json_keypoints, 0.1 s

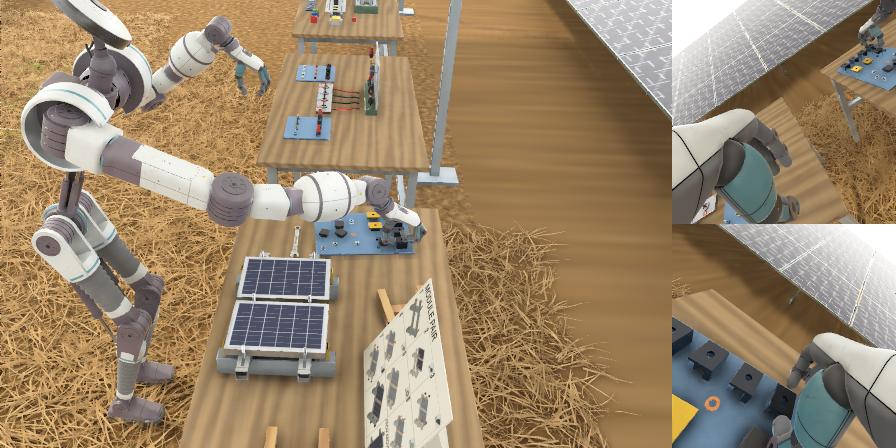R 1004 -69 23, 0 0 -100, 100 9 0, 26, tips 24 26 133, 25 90 135, 8 55 93. L 444 524 290, 0 1 -100, -100 0 0, 40, tips 21 -28 153, 33 -89 155, 9 -88 155. Base. Camera 807 -1739 1232, -1 83 -56, 100 3 2
{"right": {"points": [1003.4, -69.2, 143.1, 980.8, -70.8, 23.1, 1026.7, -66.4, 23.2], "thumb": [24.3, 26.1, 133.3], "index": [24.8, 90.4, 135.0], "middle": [8.4, 54.8, 92.7]}, "left": {"points": [444.0, 523.2, 410.5, 414.5, 524.0, 290.4, 474.5, 523.9, 290.6], "thumb": [21.0, -28.1, 153.2], "index": [33.4, -88.8, 154.7], "middle": [8.6, -88.1, 154.7]}, "base": [0.0, 0.0, 0.000]}

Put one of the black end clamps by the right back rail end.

{"right": {"points": [1003.3, -69.1, 142.1, 981.0, -70.8, 22.0, 1026.4, -66.5, 22.2], "thumb": [24.3, 26.9, 133.3], "index": [24.8, 89.5, 135.0], "middle": [8.4, 54.8, 92.8]}, "left": {"points": [444.1, 523.0, 410.3, 414.8, 523.7, 290.1, 474.5, 523.6, 290.4], "thumb": [21.1, -28.2, 153.2], "index": [33.4, -89.0, 154.8]}, "base": [0.0, -0.2, 0.000]}
